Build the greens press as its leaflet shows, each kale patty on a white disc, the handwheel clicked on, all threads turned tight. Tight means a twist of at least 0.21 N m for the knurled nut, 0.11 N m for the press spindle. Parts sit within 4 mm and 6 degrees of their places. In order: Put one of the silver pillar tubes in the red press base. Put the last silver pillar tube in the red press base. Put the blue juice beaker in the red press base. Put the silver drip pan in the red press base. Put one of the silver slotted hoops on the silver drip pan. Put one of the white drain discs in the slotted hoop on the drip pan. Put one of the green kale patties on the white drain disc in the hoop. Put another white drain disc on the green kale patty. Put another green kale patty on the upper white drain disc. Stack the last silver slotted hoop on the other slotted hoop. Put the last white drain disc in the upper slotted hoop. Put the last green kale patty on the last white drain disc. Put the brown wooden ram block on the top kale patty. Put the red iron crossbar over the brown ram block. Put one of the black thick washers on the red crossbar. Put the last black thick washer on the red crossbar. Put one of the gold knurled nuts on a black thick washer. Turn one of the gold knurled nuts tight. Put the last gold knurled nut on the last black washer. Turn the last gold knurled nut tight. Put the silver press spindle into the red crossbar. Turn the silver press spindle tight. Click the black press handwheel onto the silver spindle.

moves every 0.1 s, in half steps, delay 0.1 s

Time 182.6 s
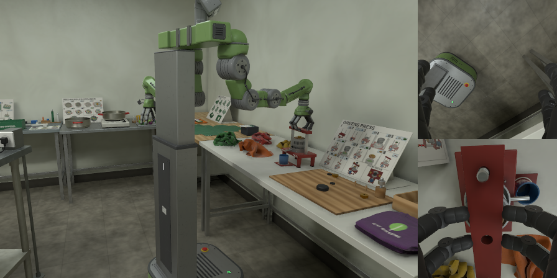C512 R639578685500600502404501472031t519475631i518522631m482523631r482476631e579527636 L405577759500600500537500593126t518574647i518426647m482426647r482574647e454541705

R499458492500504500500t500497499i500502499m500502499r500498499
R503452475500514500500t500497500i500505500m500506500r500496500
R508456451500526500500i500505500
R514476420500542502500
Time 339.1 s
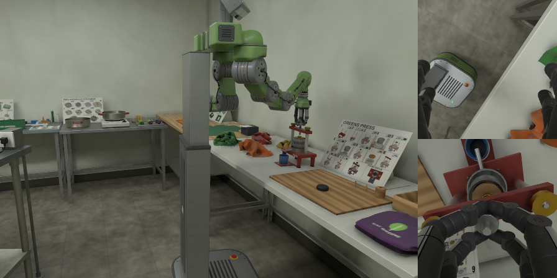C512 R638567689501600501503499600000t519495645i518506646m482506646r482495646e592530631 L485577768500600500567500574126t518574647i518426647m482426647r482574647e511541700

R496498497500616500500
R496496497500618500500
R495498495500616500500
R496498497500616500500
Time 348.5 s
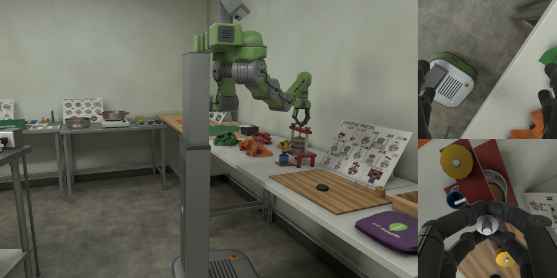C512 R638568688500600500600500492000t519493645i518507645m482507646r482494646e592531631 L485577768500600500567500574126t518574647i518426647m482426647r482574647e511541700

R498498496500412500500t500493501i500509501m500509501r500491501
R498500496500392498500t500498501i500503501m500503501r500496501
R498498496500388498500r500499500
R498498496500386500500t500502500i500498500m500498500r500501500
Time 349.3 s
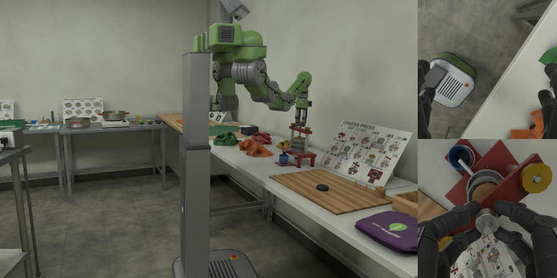C512 R638568688500600501532499595014t518485647i518515647m482515647r482485647e592530631 L485577768500600500567500574126t518574647i518426647m482426647r482574647e511541700

R498498496500386498500
R498498496500386498500
R498498496500388500500
R498498498500388500500
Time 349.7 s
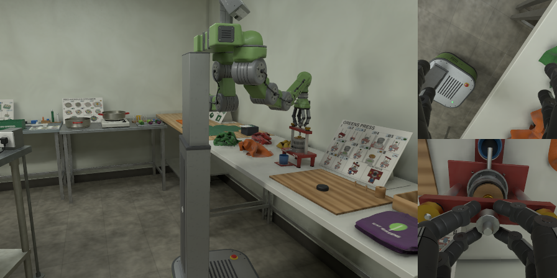C512 R638568688500600500453500588013t518485647i518515647m482515647r482485647e592529631 L485577768500600500567500574126t518574647i518426647m482426647r482574647e511541700

R498500496500386500500
R498498496500386500500
R498498496500394500500
R498498498500432500500
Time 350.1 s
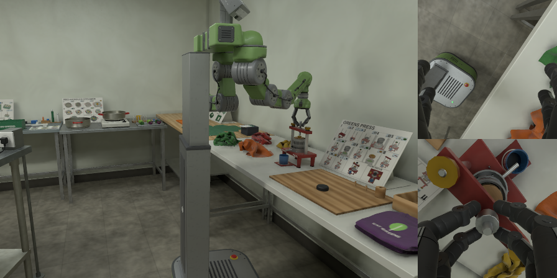C512 R638568688500600500404500527013t518485647i518515647m482515647r482485647e592527630 L485577768500600500567500574126t518574647i518426647m482426647r482574647e511541700

hold
R498498496502496498500
Re500514504
R498498496500500500500
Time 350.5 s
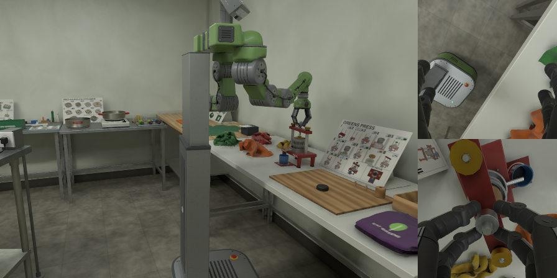C512 R638568688500600500400500497013t518485647i518515647m482515647r482485647e591526630 L485577768500600500567500574126t518574647i518426647m482426647r482574647e511541700

hold
hold
R498498498500504500500t500503500i500497500m500497500r500503500
R498498498500508500500t500505500i500495500m500495500r500506500
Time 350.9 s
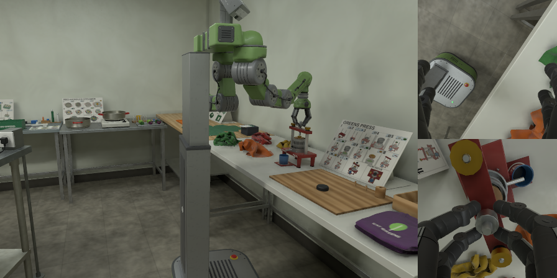C512 R638568688500600500400500497013t518485647i518515647m482515647r482485647e592527630 L485577768500600500567500574126t518574647i518426647m482426647r482574647e511541700

R498498496500510500500t500505500i500495500m500495500
R498498496500516500500t500505500i500495500m500494500r500506500
R498498496500544500500t500501500i500495500m500494500r500506500
R498498496500574500500t500499500i500495500m500499500
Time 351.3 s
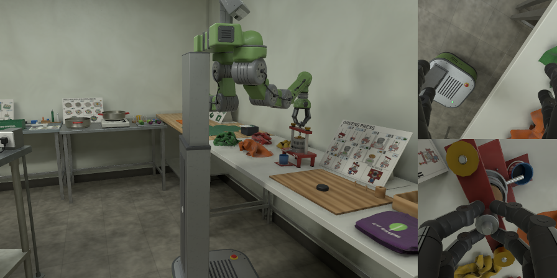C512 R638568688500600500400500505004t518490647i518510647m482510647r482490647e592527630 L485577768500600500567500574126t518574647i518426647m482426647r482574647e511541700

R498498496500592500500t500504498i500496498m500495497r500506497
R498498496500596500500t500512495i500486493m500485492r500515492
R498498496500596500500t500518491i500478487m500476486r500523486
R498498496500596500500t500519491i500476486m500474486r500525485
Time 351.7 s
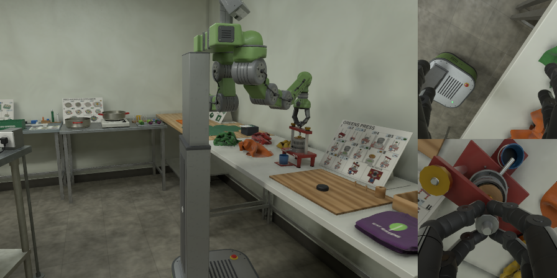C512 R638568689500600500419500559000t519492646i518506646m482508646r482494647e592528631 L485577768500600500567500574126t518574647i518426647m482426647r482574647e511541700

R498496496500596500500
R498496496500596500500t499516492
R498496496502596500500
R498496496500594500500
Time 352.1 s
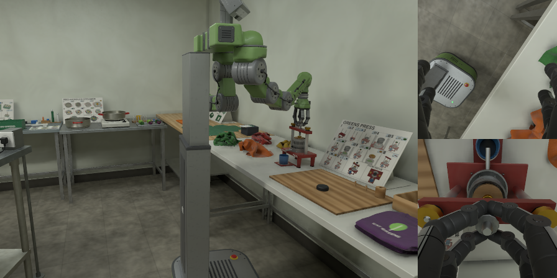C512 R638568689500600500475500597000t519495645i518506646m482505645r482495646e592530631 L485577768500600500567500574126t518574647i518426647m482426647r482574647e511541700

R498496496500576500500
R498496496500558498500
R498496496500548498500
R498496496500546500500
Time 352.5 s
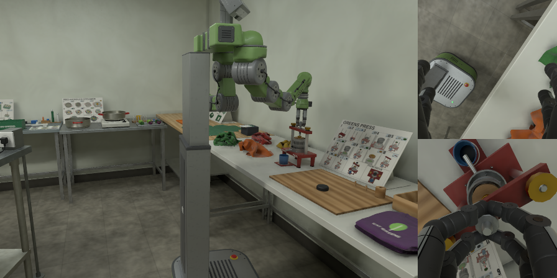C512 R638568688500600500530500596000t519495645i518506646m482505645r482495646e592530631 L485577768500600500567500574126t518574647i518426647m482426647r482574647e511541700

R498496496502546500500
R498496496502546500500
R498496496500546500500
R498496496500546500500
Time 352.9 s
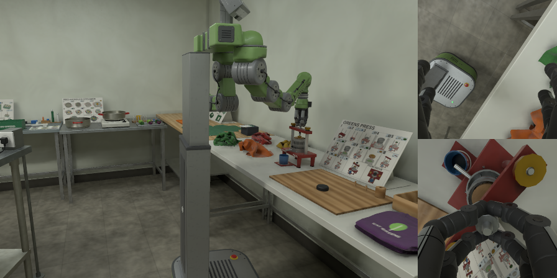C512 R638568688500600501559499581000t519495646i518505645m482506646r482495646e592531631 L485577768500600500567500574126t518574647i518426647m482426647r482574647e511541700

R498496496500546500500
R498496496500542500500
R498496496500528500500
Rm500475486r500523486
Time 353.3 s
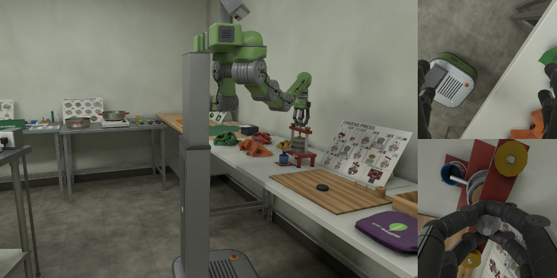C512 R638568688500600500581500559000t519494646i518504645m482506646r482496645e592531631 L485577768500600500567500574126t518574647i518426647m482426647r482574647e511541700

hold
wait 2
R498494496
R496492497
hold
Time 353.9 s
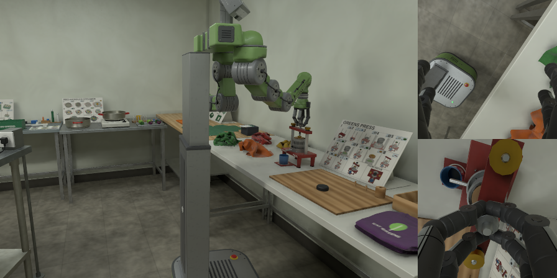C512 R638568688500600500583500555000t519494646i518504645m482506646r482496645e592531631 L485577768500600500567500574126t518574647i518426647m482426647r482574647e511541700

hold
hold
R498492496500516500500
R498492496500530500500
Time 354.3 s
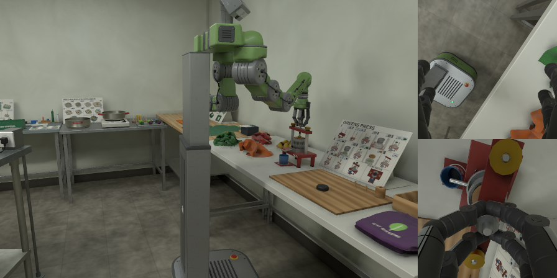C512 R638568688500600500583500555000t519494646i518504645m482507646r482496645e592531631 L485577768500600500567500574126t518574647i518426647m482426647r482574647e511541700

R498492496500538500500
R498492496502538500500
R496494497502538500500
R494494497500536500500
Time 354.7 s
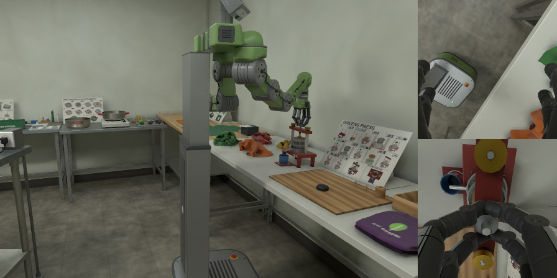C512 R638568689500600500594500535000t519493646i518503645m482507646r482498645e592531631 L485577768500600500567500574126t518574647i518426647m482426647r482574647e511541700

R496492497500524500500
R498494496m500473485
Rt500518490
hold
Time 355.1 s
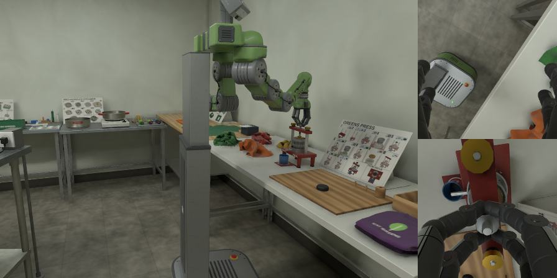C512 R638568688500600501598500520000t519493646i518503645m482508647r482498645e592531631 L485577768500600500567500574126t518574647i518426647m482426647r482574647e511541700

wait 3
R498492496
hold
hold
R496492497500520498500
R496492497500536498500
R498492496500546500500
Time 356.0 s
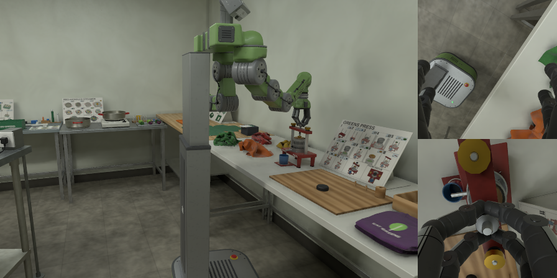C512 R638568688500600500599500512000t519492646i518502645m482509647r482499645e592531631 L485577768500600500567500574126t518574647i518426647m482426647r482574647e511541700

R498492496500544500500
R498492496500528500500r500518488
R498490496500512500500m500470483
Ri500483489
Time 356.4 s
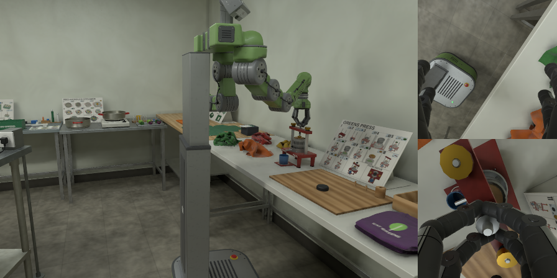C512 R638568688500600500599500489000t519491647i518500644m482511648r482502643e592531631 L485577768500600500567500574126t518574647i518426647m482426647r482574647e511541700

hold
R498496496500500500500
hold
hold
hold
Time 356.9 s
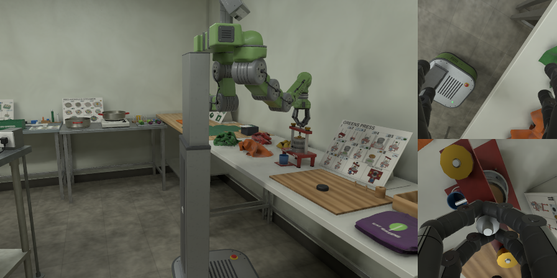C512 R638568688500600500599501490000t519491647i518500644m482511648r482502643e592531631 L485577768500600500567500574126t518574647i518426647m482426647r482574647e511541700

Rr500516489
R498494496t499513493i500491493m500478488r500508494
R498490496500504498500t499493498i500513500m500501496r500485501
Rt500477500i500533503m500521499r500465503
R498488496t500474500i500538503m500525499r500460503
Rt500480501i500544505r500455505
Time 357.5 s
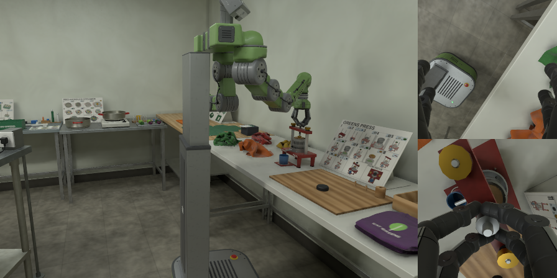C512 R638569688500600500599500489001t518484646i518501641m482514646r482500641e592532631 L485577768500600500567500574126t518574647i518426647m482426647r482574647e511541700

Ri500522501m500512500r500475501
Rt500498500i500505500m500504500r500494500
Ri500497500r500503500
Ri500495500r500506500
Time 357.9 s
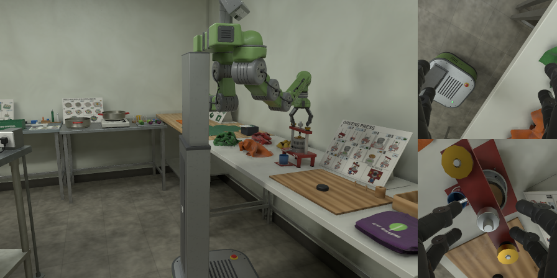C512 R638567688501600500599500488061t518464647i518541647m482536647r482459646e592531631 L484577768500600500567500574126t518574647i518426647m482426647r482574647e511541700

R500496496t500501500i500496500m500499500
R497492494
R497488494
R497482488500496500500
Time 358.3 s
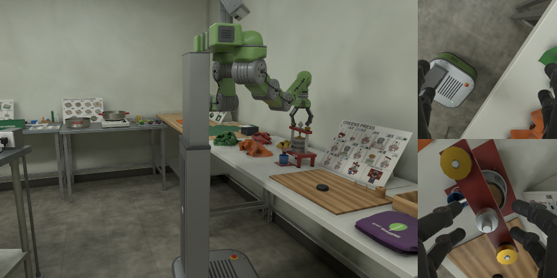C512 R638567688500600500599500488055t518464647i518536647m482536647r482464646e592530631 L485577768500600500567500574126t518574647i518426647m482426647r482574647e511541700

R497474478500488500500
R497474460500480500500
R494478436500470500500
R494482420500460500500
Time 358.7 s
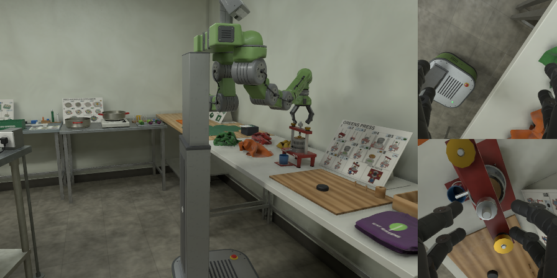C512 R638563685500600500600500495054t518465647i518535647m482535647r482464646e592529629 L485577768500600500567500574126t518574647i518426647m482426647r482574647e511541700

R492490400500450500500
R494502384500440500500
R493518374500436500500
R494532372498436500500
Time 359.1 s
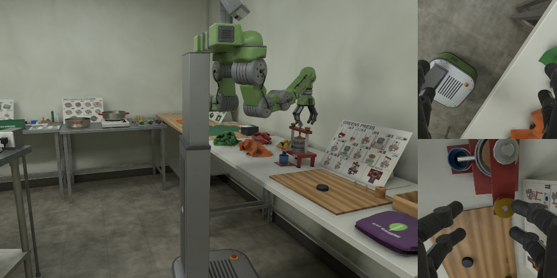C512 R637562665501600501596499529054t518465647i518535647m482535647r482464646e586528614 L485577768500600500567500574126t518574647i518426647m482426647r482574647e511541700

R495546376498440500500
R495558380498444500500
R496566384498446500500
R496568384498448500500
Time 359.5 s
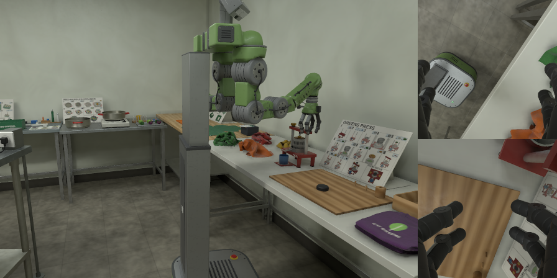C512 R636571640501600501575499566054t518465647i518535647m482535647r482464646e578535596 L485577768500600500567500574126t518574647i518426647m482426647r482574647e511541700

R496566384498450500500e454526439 Le500502500
R494566384498452500500e455526445
R494566384500452500500e456528451
R494570382498454500500e458530457
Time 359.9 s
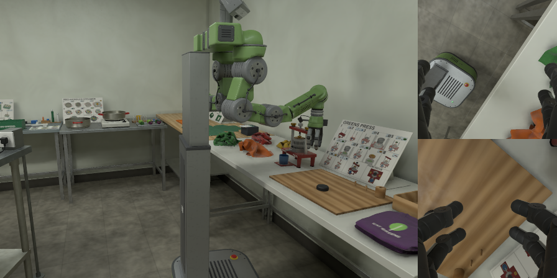C512 R635585617500600501547499589054t518465647i518535647m482535647r482464646e568542583 L485577768500600500567500574126t518574647i518426647m482426647r482574647e511541700

R496566384498456500500e461522464
R494566386498458500500
R495562394500462498500
R495558406500468498500
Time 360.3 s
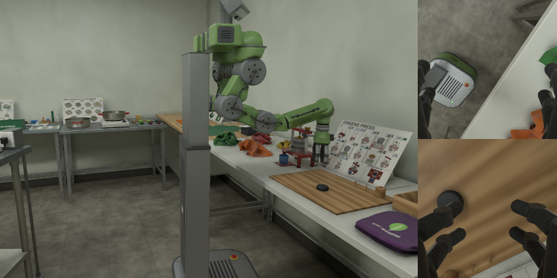C512 R635599593500600501516499599054t518465647i518535647m482535647r482464646e561548575 L484577768500600500567500574126t518574647i518426647m482426647r482574647e511541700

R495554430498476500500
R498550452498484500500
R499542472498490498500
R498530486
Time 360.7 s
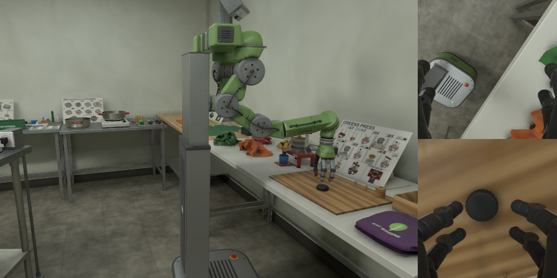C512 R634611578500600501498499600054t518465647i518535647m482535647r482464646e558552572 L484577768500600500567500574126t518574647i518426647m482426647r482574647e511541700

R500514496
R500502498500500500500
hold
R500500498
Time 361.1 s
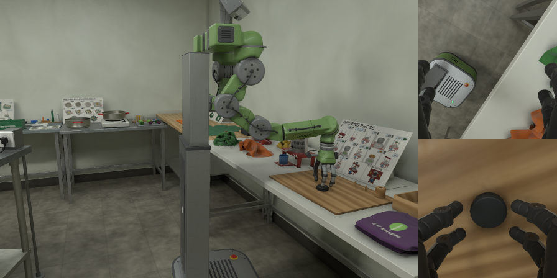C512 R634615576500600500495500600054t518465647i518535647m482535647r482464646e557553572 L484577768500600500567500574126t518574647i518426647m482426647r482574647e511541700

R500504500t500503500i500497500m500497500r500502501
R500518500t500505500i500495500m500495500r500505501
R498530500t500505500m500495500r500505500
R498528498t500505500i500495500m500495500r500505500
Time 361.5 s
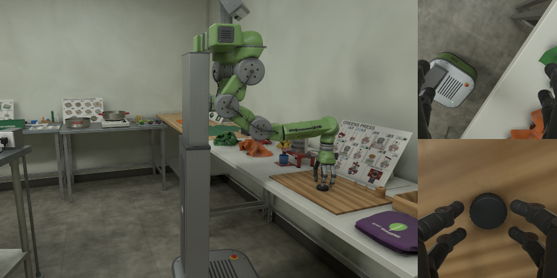C512 R634616576500600500495500600050t518467647i518533647m482533647r482466647e557554572 L484577768500600500567500574126t518574647i518426647m482426647r482574647e511541700

R498518498t500505500i500495500m500494500r500506500
Rt500505500i500495500m500494500r500505500
Rt500505500i500495500m500494500r500505500
Rt500501500i500495500m500499500r500506500
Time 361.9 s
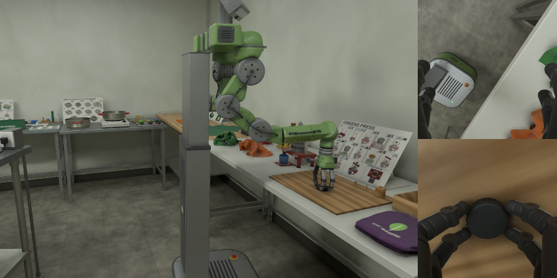C512 R634620576500600500495500600039t518473647i518528647m482528647r482472647e557555572 L484577768500600500567500574126t518574647i518426647m482426647r482574647e511541700

R500500498t500505498i500493498m500492497r500508498
Rt500516494i500478492m500476491r500523492
Rt500526489i500464483m500462482r500536483
Rt500528488i500461481m500460481r500539481
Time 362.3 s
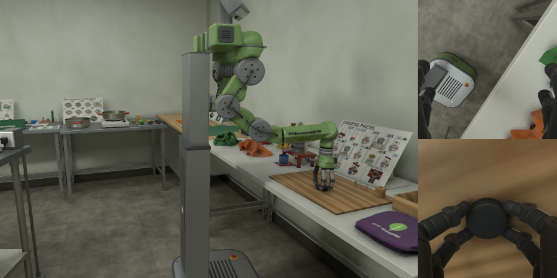C512 R634620576500600500495500600034t519475646i518525646m482525646r482475647e557555572 L484577768500600500567500574126t518574647i518426647m482426647r482574647e511541700

Ri500464483m500464482
Ri500465483
hold
R500500500
R500504500
R500504500
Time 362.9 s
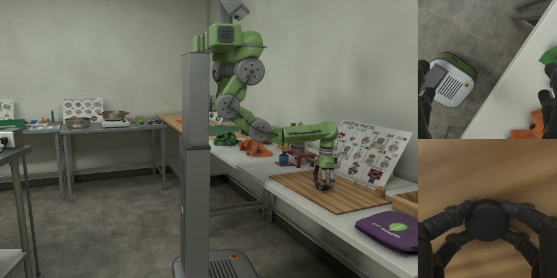C512 R634620576500600500495500600028t520478645i518522645m482522645r482477645e557555572 L484577768500600500567500574126t518574647i518426647m482426647r482574647e511541700

hold
hold
hold
R500488500
R501472506500498500500
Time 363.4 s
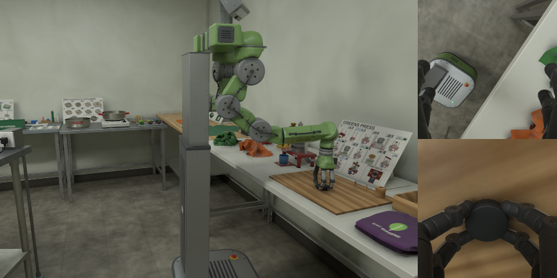C512 R634621577500600500495500600028t520478645i518522645m482522645r482477645e557556572 L484577768500600500567500574126t518574647i518426647m482426647r482574647e511541700

R501454522500492500500
R501442540500484500500
R502436568500476500500e512468513 Le500502500
R503432594500468500500
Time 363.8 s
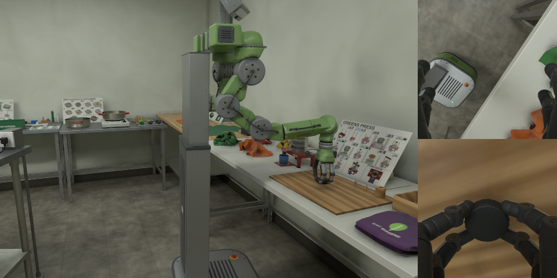C512 R634613581500600500490500599028t520478645i518522645m482522645r482477645e558553573 L484577768500600500567500574126t518574647i518426647m482426647r482574647e511541700

R505430610500464502500
R504428614500464502500e536480532
R506426616502464500500e541478537
R506426616502466500500e544476543
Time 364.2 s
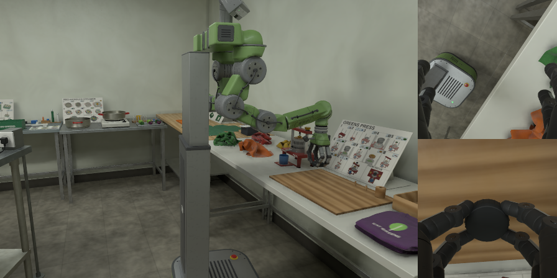C512 R635598603500600499467501594028t520478645i518522645m482522645r482477645e563547578 L484577768500600500567500574126t518574647i518426647m482426647r482574647e511541701

R506426616502468500500
R504426616502470502500t498524489i501465483m501465483r501537482
R504426614502470502500
R504424614502472500500i501465483m501465483r501537482
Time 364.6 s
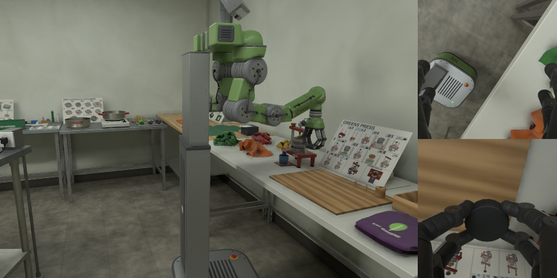C512 R636584627500600499446501584028t520478645i518522645m482522645r482477645e572540589 L485577768500600500567500574126t518574647i518426647m482426647r482574647e511541701

R504426614502474500500i501465483m501464483r501536482
R504426614502474500500i501465483m501464483r501536482
R504432616502476500500i501465483m501464482r501536482
R504440618502478500500i501465483m501464482r501536482e536432582 Le500502502
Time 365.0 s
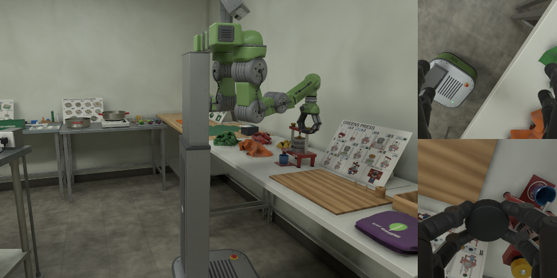C512 R637568652500600499430500572027t519478645i518522645m482522645r482477645e581527603 L485577768500600500567500574126t518574647i518426647m482426647r482574647e511541700

R504454616502480500500i501465483m501464482r501536482e532446581
R503466608504482498500i501465483m501464482r501536482e530458577 Le500496502
R503484590502484498500i501465483m501464482r501536482
R503492572502488498500i501465483m501464482r501536482
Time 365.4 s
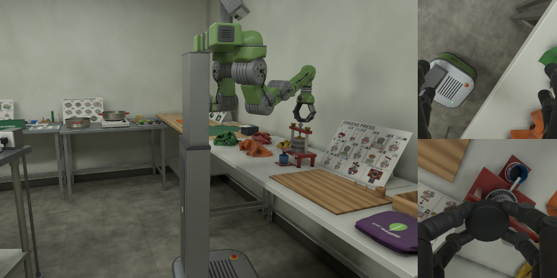C512 R637559676499600499420500560027t519478645i518522645m482522645r482477645e588515620 L485578768500600500567500574126t518574647i518426647m482426647r482574647e511542700

R502500548504492500500i502465483m502464482r502536482
R504500530504496500500i502465483m502464482r502536482
R501502512i502465483m502464482r502536482
Ri502465483m502464482r502536482
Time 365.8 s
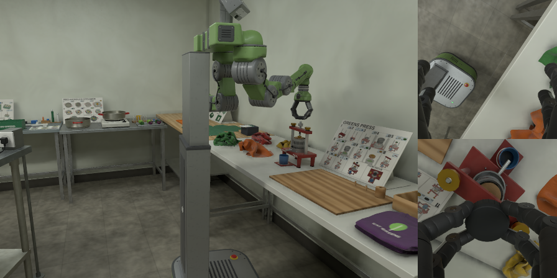C512 R638558688499600499416500555027t519478645i518522645m482522645r482477645e591510629 L485577768500600500567500574126t518574647i518426647m482426647r482574647e511541700

Ri502465483m502464482r502536482
Ri502465483m502464482r502536482
Ri502465483m502464482r502536482
Ri502465483m502464483r502536482
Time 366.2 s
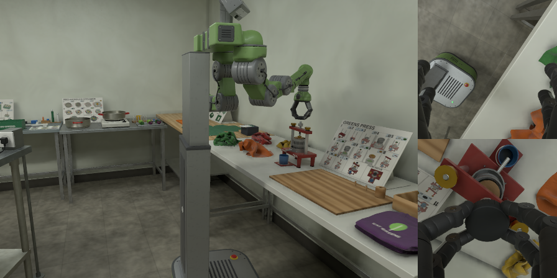C512 R638558689500600500416500555027t519478645i518522645m482522645r482477645e591510629 L485577768500600500567500574126t518574647i518426647m482426647r482574647e511541700

R500502496i502465483m502464483r502536482
R499506494i502465483m502464482r502536482
R499510494i502465483m502464482r502536482
R498510496i502465483m502464482r502536482
R498508498i502465483m502464483r502536482
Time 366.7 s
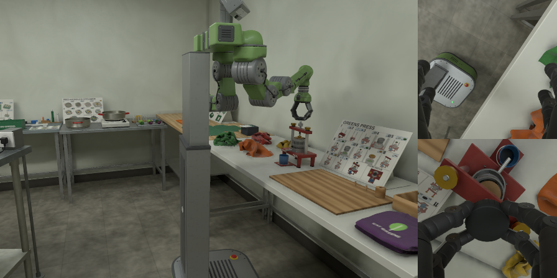C512 R638559688500600500416500555027t519478645i518522645m482522645r482477645e591511629 L485577768500600500567500574126t518574647i518426647m482426647r482574647e511541700

R498508498i502465483m502464483r502536482
R498510496i502465483m502464482r502536482
R498510496i502465483m502464482r502536482
R498510496i502465483m502464482r502536482
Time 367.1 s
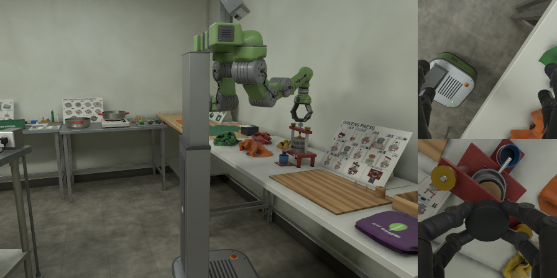C512 R638562688500600500417500555027t519478645i518522645m482522645r482477645e591513629 L485577768500600500567500574126t518574647i518426647m482426647r482574647e511541700

R498510496i502465483m502464482r502536482
R498510496i502465483m502464482r502536482
R498508498i502465483m502464483r502536482
R498514496i502465483m502464483r502536482
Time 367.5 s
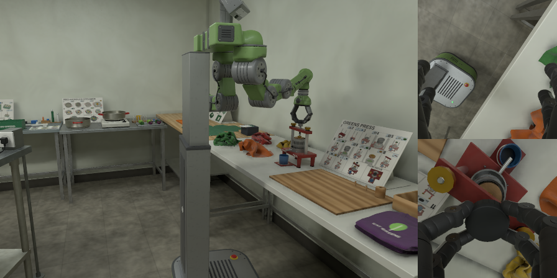C512 R638564688500600500416500555027t519478645i518522645m482522645r482477645e590515629 L485577768500600500567500574126t518574647i518426647m482426647r482574647e511541700

R498518496i502465483m502464483r502536482
R498522496i502465483m502464482r502536482
R498526496498500500500i502465483m502464482r502536482
R498530496
